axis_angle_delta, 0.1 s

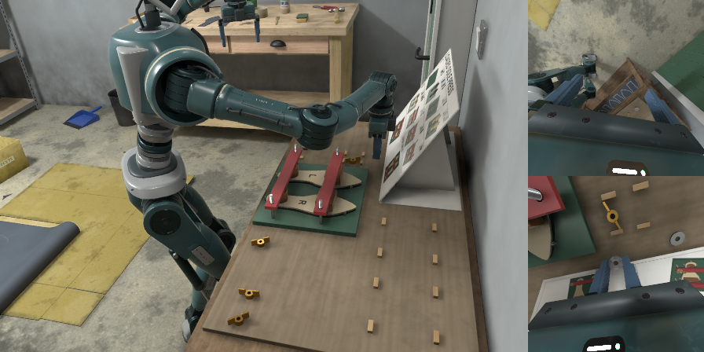R 560 -242 61, 0 1 -100, 60 80 1, 24. L 347 322 286, -1 1 -100, 99 -12 -1, 110. Base. Camera -94 -1243 730, 25 81 -53, 94 -34 -8

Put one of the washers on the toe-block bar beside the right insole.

right position: -3.7 -3.0 4.0; rotation: 0.28 0.88 -0.39 0.2; gripper: 1.3
left position: 0.0 0.0 0.0
base: 0.0 0.0 0.0
